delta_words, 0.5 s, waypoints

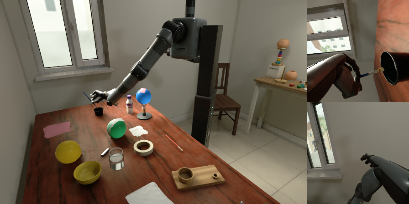R -30 246 1770, -82 56 -9, -33 -34 88, 96, tips 17 -36 107, 32 130 106, 6 131 107, -20 131 104. L -486 522 1226, -85 46 -25, 41 30 -86, 0, tips 17 -37 107, 24 -53 109, 6 -45 64, -14 -43 57. Base. Camera 648, 0 40 92, 100 1 0

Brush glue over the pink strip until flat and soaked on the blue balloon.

R right 0t500499498i500500500m500500500r500501500 L right 9 down 45 away 4 open 1t501496499i500504498m500500500r500501500 B500500500
